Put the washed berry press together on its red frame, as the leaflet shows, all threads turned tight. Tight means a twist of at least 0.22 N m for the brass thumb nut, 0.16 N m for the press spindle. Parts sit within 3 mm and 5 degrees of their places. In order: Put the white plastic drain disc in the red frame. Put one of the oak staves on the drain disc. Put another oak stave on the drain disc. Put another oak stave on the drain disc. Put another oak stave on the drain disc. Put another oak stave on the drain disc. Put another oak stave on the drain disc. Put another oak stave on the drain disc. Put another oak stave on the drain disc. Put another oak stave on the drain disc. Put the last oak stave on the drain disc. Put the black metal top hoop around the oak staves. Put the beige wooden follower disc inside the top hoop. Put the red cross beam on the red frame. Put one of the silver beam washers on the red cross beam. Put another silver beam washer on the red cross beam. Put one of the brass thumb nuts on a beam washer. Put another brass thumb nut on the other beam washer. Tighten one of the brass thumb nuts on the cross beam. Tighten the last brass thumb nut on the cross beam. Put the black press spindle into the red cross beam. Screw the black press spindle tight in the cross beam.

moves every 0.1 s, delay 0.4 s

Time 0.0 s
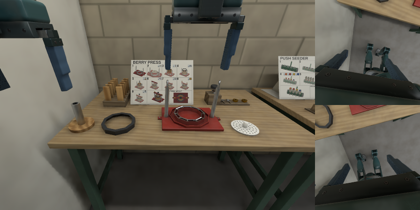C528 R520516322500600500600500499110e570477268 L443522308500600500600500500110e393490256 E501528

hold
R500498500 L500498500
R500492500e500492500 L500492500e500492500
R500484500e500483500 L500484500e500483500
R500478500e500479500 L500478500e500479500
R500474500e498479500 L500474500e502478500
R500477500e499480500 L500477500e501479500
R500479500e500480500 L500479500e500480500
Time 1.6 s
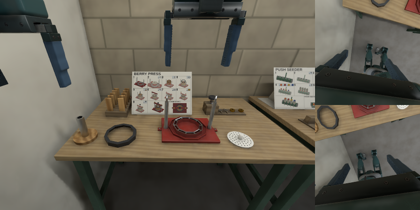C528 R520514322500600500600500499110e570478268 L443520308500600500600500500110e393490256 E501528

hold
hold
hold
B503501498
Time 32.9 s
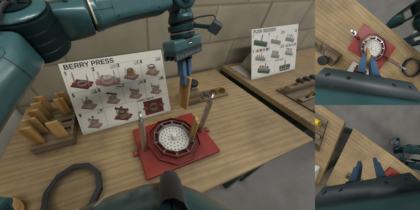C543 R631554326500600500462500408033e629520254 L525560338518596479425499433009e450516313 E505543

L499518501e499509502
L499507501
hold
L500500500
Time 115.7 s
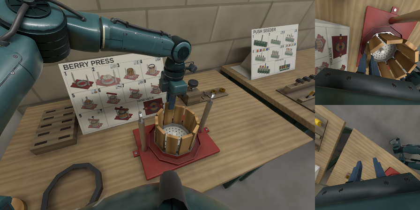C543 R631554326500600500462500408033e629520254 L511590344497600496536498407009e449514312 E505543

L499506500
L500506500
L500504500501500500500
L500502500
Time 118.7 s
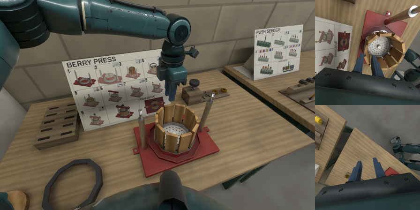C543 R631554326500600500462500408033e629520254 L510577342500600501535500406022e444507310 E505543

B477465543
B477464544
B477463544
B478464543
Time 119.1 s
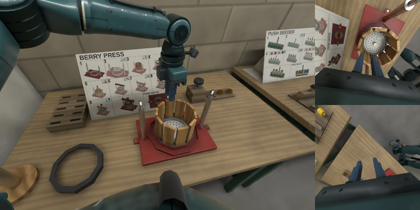C543 R631554326500600500462500408033e629520254 L510577342500600501535500406022e444507310 E505543

B479467541
B480470538
B482473534
B485477529
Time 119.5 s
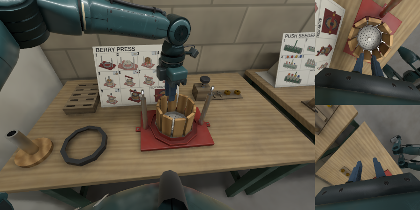C543 R631554326500600500462500408033e629520254 L510577342501600501535500406022e444507310 E505543

B488481523
B491486517
B494491511
hold
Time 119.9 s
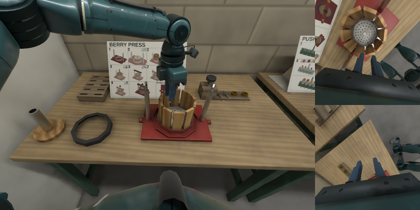C543 R631554326500600500462500408033e629520254 L510577343500600501535501406022e444507310 E505543

hold
hold
L489504499500500500514
L477509497
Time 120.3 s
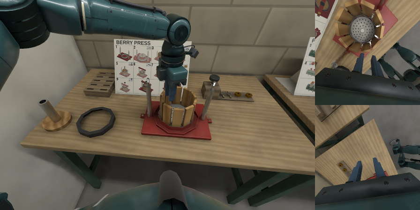C543 R631554326499600500462500408033e629520254 L510577343500600501535501406022e444507310 E505543

L464515496500501500500
L455519496500502500500e460502496
L449521495e456503493
L447522494500501500500e455506490
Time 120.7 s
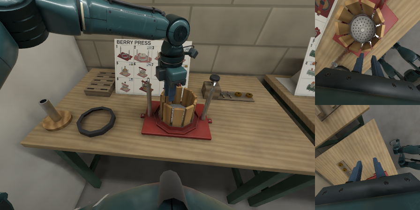C543 R631554326499600500462500407033e629520254 L508577342500600501535501406027e442507310 E505543

L446522494499502500500e454508487
L446522494e458510486
L446522494500501501500
L446522494500502501500e456522481
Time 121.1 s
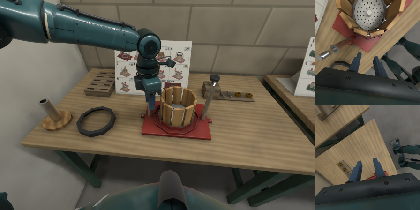C543 R631554326499600500462500407033e629520254 L490586340500600501534501406036e425508308 E505543

L446522495e455528478
L447522495500501500500e459529475
L450521495500502500500
L456518495
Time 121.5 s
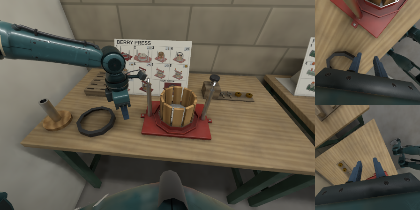C543 R631554326499600500462500408033e629520254 L465595337501600500532500405036e405512301 E505543

L468513496e481516481
L479509497e488514488
L490504499
hold
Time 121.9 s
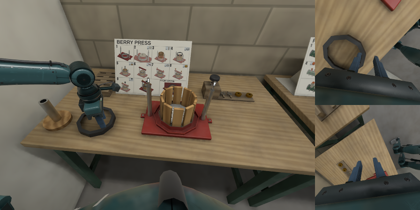C543 R631554326499600500462500408033e629520254 L442605335501600500529500404036e387524290 E505543

hold
hold
hold
hold
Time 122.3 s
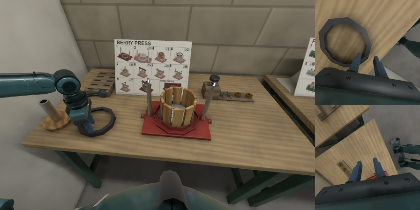C543 R631554326500600500462500407033e629520254 L432610333501600500529500404036e381530284 E505543

L501512501500501500500
L502523502
L502525502
L501520501
L500512500
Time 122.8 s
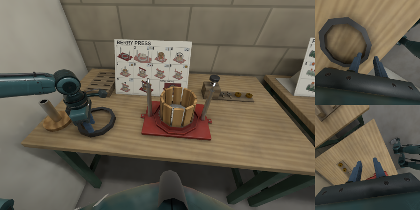C543 R631555326499600500462500408033e629520254 L432610333500600500529500404036e381530284 E505543

hold
hold
hold
hold
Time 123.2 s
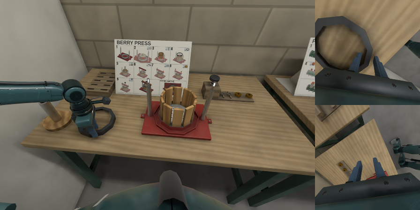C543 R631555326499600500462500408033e629520254 L433619334500600500528500404036e383533287 E505543

L500500500500500500464
hold
hold
hold
hold
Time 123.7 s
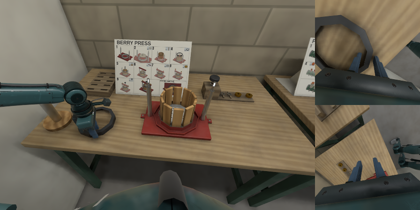C543 R631555326499600500462500408033e629520254 L433621334500600500528500404036e383534287 E505543

hold
L500498500
L501488500
L504475501500501500500
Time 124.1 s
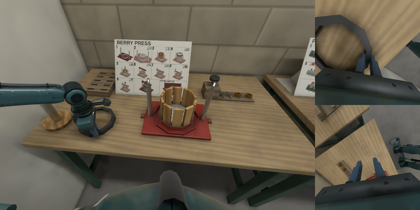C543 R631555326499600500462500408033e629520254 L433621334500600500528500404014e383534287 E505543

L513461502501502500500e504482501
L523451502501503501500e508477505
L529446502501504501500
L531446502501504500500
L530447502501504500500
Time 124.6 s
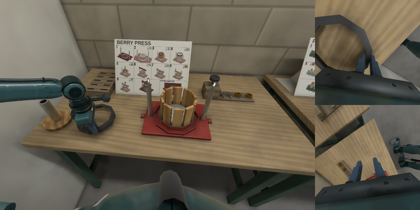C543 R631554326500600500462500408033e629520254 L434613334501600499527499404014e382532286 E505543

L530446502501504500500e518474509
L531446501501504500500e520473509
L531447501502504500500e522475509
L533451502501504500500e525476509
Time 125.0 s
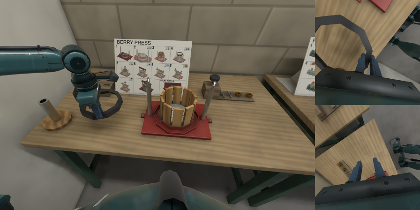C543 R631554326500600500462500408033e629520254 L447590335500600499522499402014e387522290 E505543

L538457502501505500500e531477511
L548474502501506500500e538483516
L557491503502507500500e545489520
L560499504501508500500e550494520
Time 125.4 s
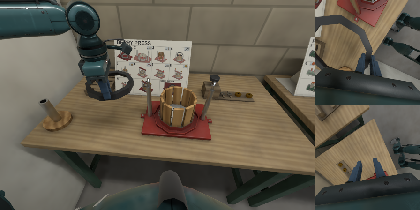C543 R631554326500600500462500407033e629520254 L460567335500600499516499401014e396512294 E505543

L561499503501508499500e552496517
L560500503502507499500e553499513
L559502503502507500500e554502510
L551513503501506500500e547508508
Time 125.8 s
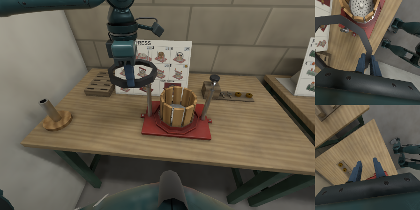C543 R631554326500600500462500407033e629520254 L483558337500600499506499400014e413504301 E505543

L541526503502505499500e537514507
L526539503502503499500e523519507
L514544503e512519507
L505536503e505515506
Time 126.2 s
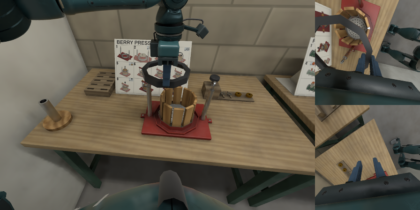C543 R631554326500600500462500407033e629520254 L509559338500600499494499400014e438504308 E505543

L501523501e501510504
L500510500e499505502
Le499500500
hold
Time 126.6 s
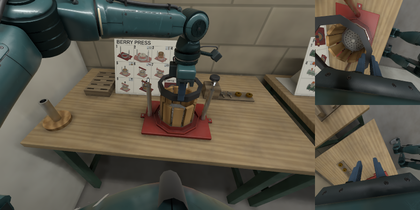C543 R631554326500600500462500407033e629520254 L520576338500600499490499400014e450511311 E505543

hold
L499499501
L499501501
L500503501
L500504500502501500500
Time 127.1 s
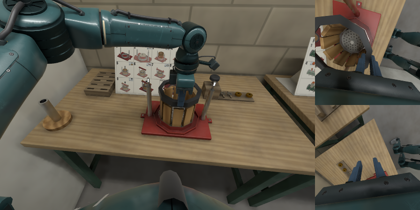C543 R631554326499600500462500408033e629520254 L520580338500600499491499400014e450514312 E505543

L500505500
L499504500501500500500
L500503501
L500503501
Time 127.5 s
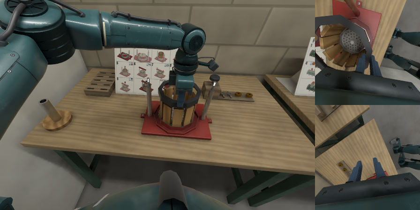C543 R631554326499600500462500408033e629520254 L520582339500600500490500400014e450515313 E505543

L500504500
L500504500
L500504500
L500504500
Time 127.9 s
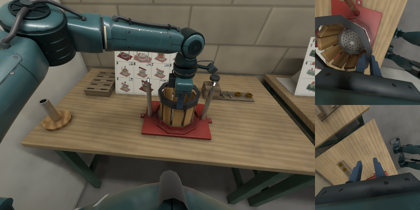C543 R631554326499600500462500408033e629520254 L520584339500600500490500401014e450516313 E505543

L500504500
L500504500
L500504500
L500504500
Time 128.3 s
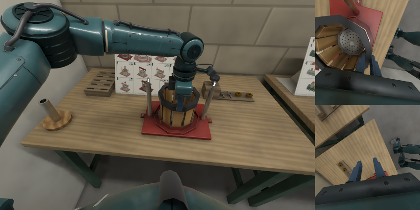C543 R631554326499600500462500408033e629520254 L520586339500600500490500401014e450517313 E505543

L500499500
hold
hold
hold
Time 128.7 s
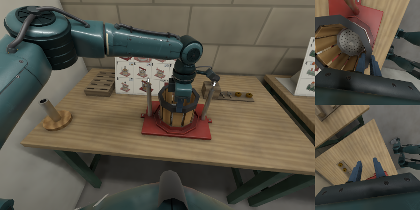C543 R631554326500600500462500408033e629520254 L520588339500600500490500401014e450519314 E505543

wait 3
E512497
E536490
E560483
E569481
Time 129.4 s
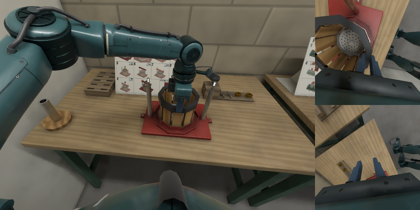C543 R631554326499600500462500408033e629520254 L519588339500600500490500401014e450519314 E505543

E556485
hold
hold
hold
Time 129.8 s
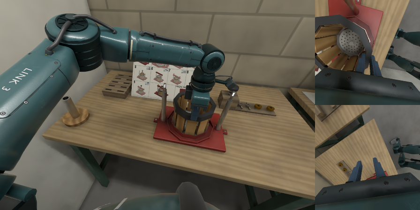C540 R645555303499600500447500415033e631521232 L537589333500600500474500404014e464520320 E514540

hold
hold
hold
L500499500501500499540
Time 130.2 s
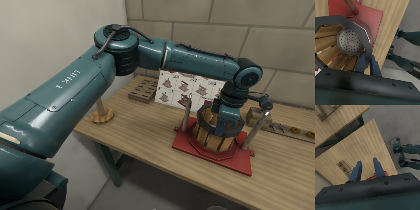C538 R654556280499600500435500424033e630522212 L553590326500600500459500409014e479520324 E523538

L500500500500500500540
L501500500500500500540
L501501500500500500532
hold
L499500500
hold
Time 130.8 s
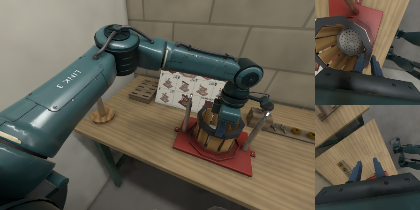C538 R655556280500600500435500424033e630522211 L553590326500600500459500409024e479520324 E523538

hold
hold
L500492500
L499479500
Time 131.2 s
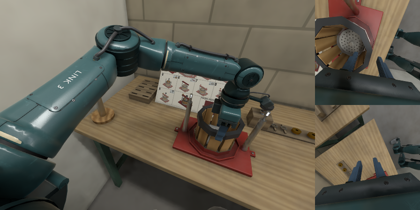C538 R655556280499600500435500424033e630522211 L553590326500600500459500409056e479521324 E523538

L485475503500499499500
L464480508499497498500e461485509
L449488512499496498500e445488511
L441496514499496498500e438494509
